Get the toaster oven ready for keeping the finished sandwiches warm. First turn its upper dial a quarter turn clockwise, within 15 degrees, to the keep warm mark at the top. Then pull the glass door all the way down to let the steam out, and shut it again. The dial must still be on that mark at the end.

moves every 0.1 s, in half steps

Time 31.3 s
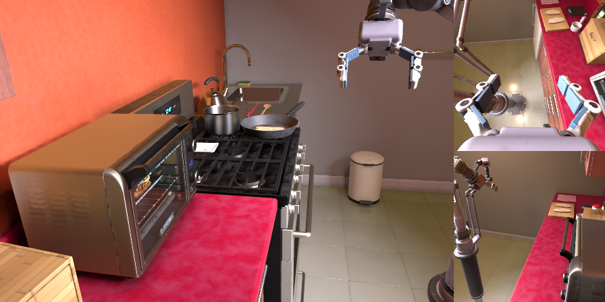C521 R568537419475564427406501533106

R500500500500500500460
R491508512504504506460
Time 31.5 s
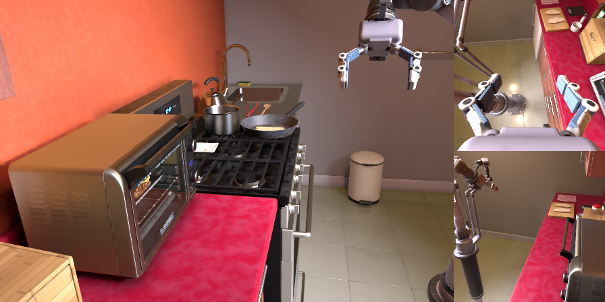C521 R567537419474564427406500533095

R481520531507510518460
R468534551513514531471
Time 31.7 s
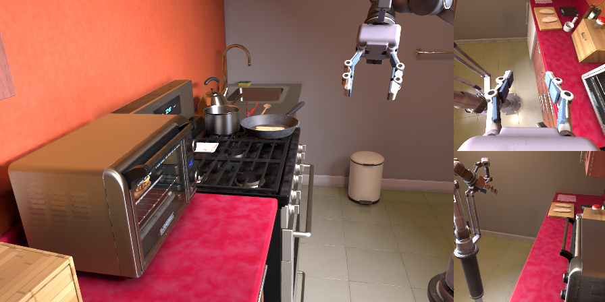C521 R565540423466564431408491537060

R455544568518518539500
R448550578522518543500
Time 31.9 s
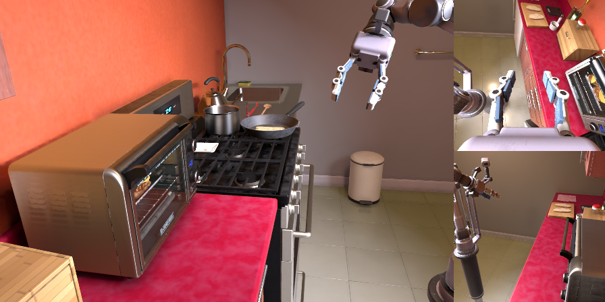C521 R559545431452562438413474542056

R444552582526516543500
R444552580530512541500
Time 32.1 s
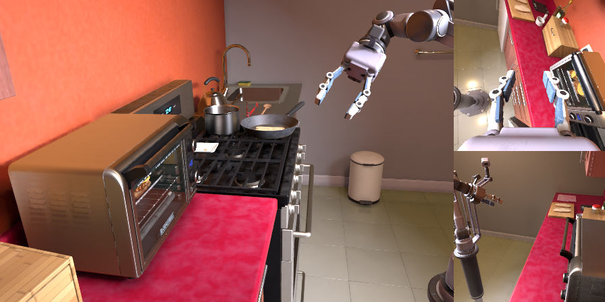C521 R553550439439559447421457543056

R442550579532510540500
R440548579534510538500
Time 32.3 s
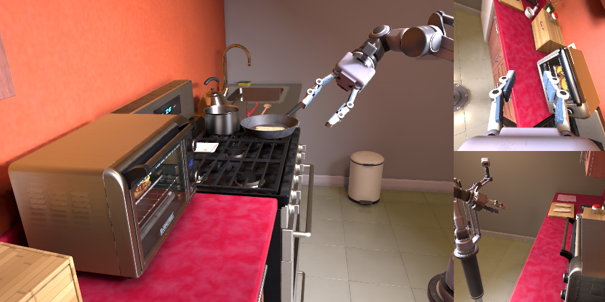C521 R547556448429555456430441539056

R440548579534510536500
R438548579535508534500
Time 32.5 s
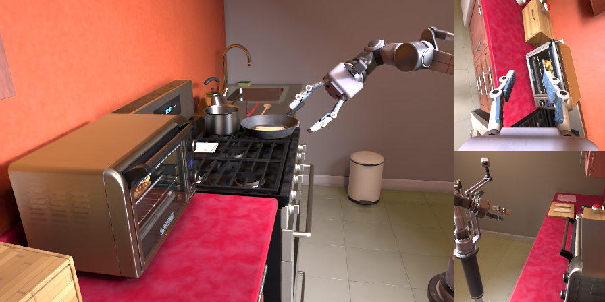C521 R541561457421550465440428533056

R438548577535508532500
R437546575537508530500
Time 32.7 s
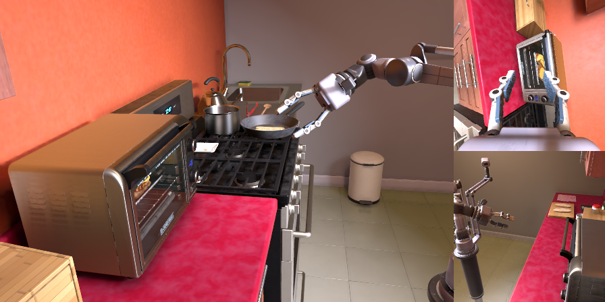C521 R534566465414544473449417525056

R435546575537508528500
R435546575535508526500
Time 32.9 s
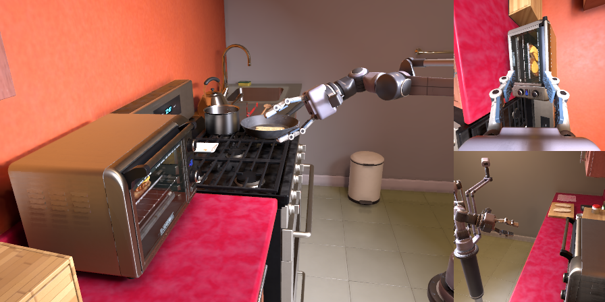C521 R527571473410538481459410514056

R433546575535510524500
R431544573535510522500
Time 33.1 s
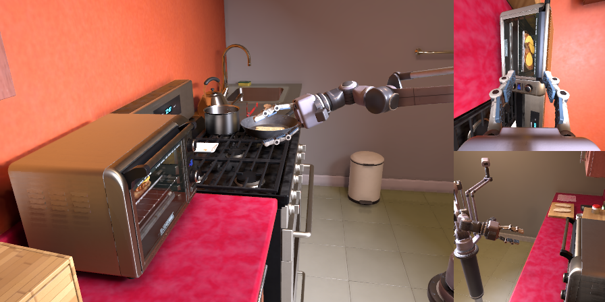C521 R519576481406532488467406504056

R431542573535510522500
R429542571533512520500
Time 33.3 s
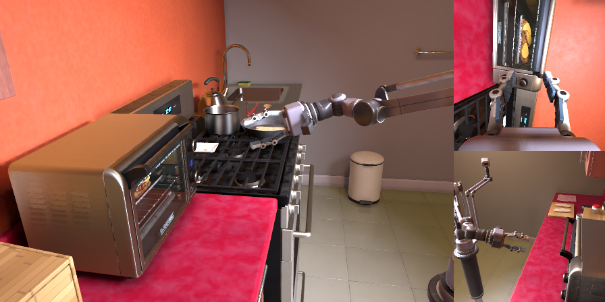C521 R512580489403525495475403493056

R427542571533514518500
R427542569533514516500
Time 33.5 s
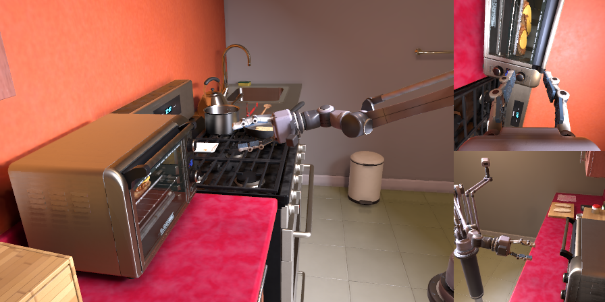C521 R504585497402519503481403482056

R427542569531514513500
R423540569530514511500
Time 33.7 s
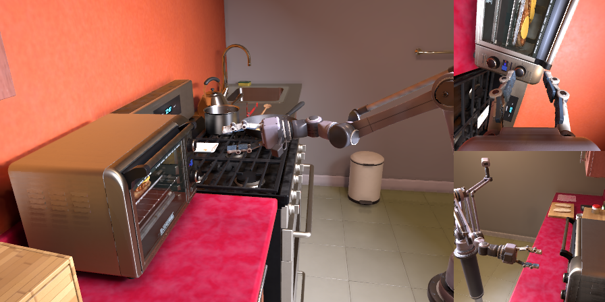C521 R497589504401513510485405472056

R423540569530516509500
R431536559526516507500
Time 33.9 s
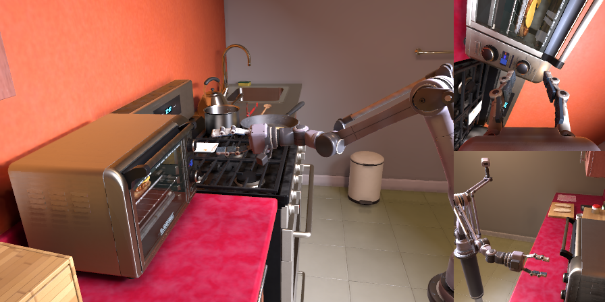C521 R489594512402508517486408463056

R444528546520512503500
R463518526512508501500
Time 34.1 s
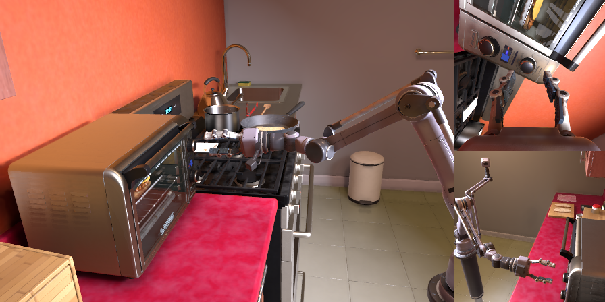C521 R483596516402506521485411457056

R483506511
hold
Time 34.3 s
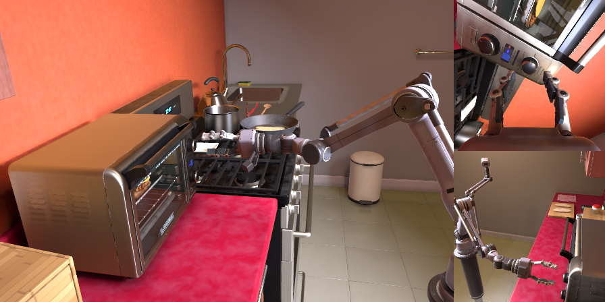C521 R482597516403505522485411457056

hold
R496500500
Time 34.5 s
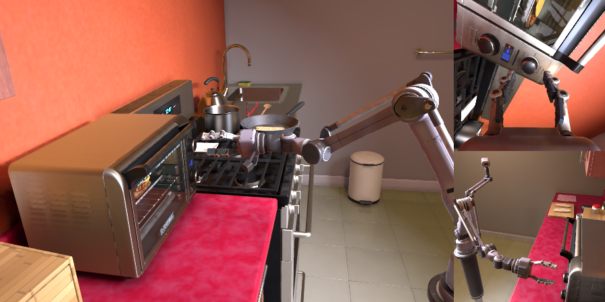C521 R482597516403506522485411457056

R478504503
R460506508500500502500
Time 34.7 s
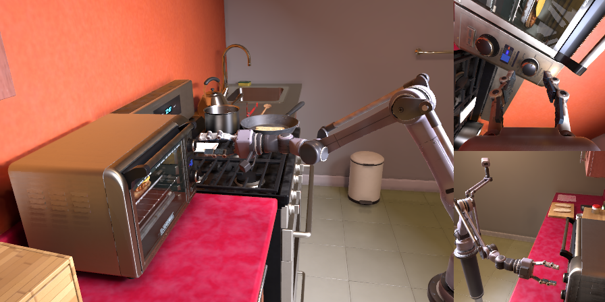C521 R479597517403506522485411457056

R456504508
R462504508
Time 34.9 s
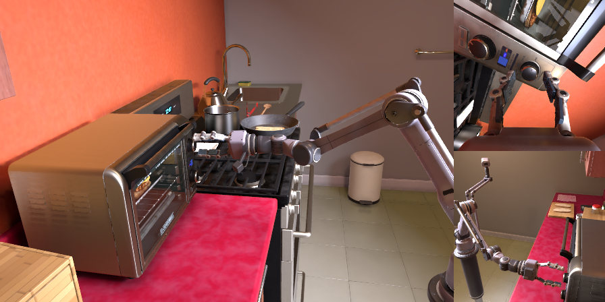C521 R474597518403505522486411457056

R472502505
R484502505
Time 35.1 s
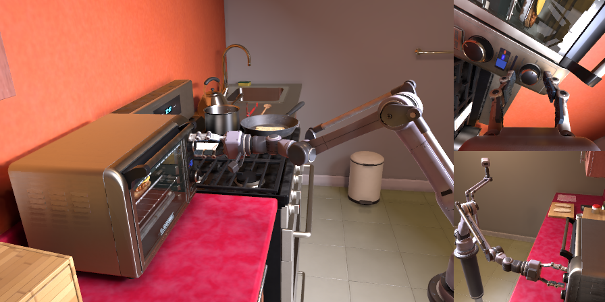C521 R472598518403505522486411457056

R492500502
hold
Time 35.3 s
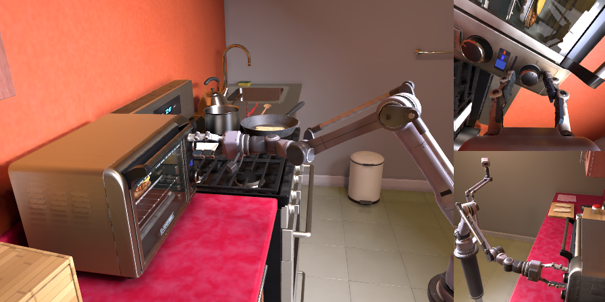C521 R471598519403505522486411457056

hold
R500500500500500500460
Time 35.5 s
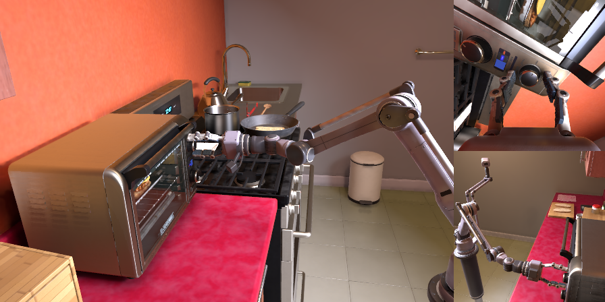C521 R471598519403505522486411457056

R500500500500500500460
R500500500500500500460
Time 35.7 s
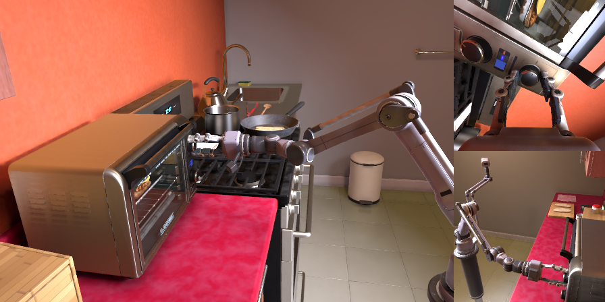C521 R471598519403505522486411457040

R500500500500500500460
R500500500496500500490
